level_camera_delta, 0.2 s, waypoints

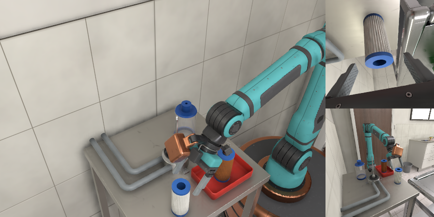R 69 787 583, -47 81 -34, 59 0 -81, 88. Camera 928, 0 65 76, 100 0 0

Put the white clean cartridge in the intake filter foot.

R484527491500500500500
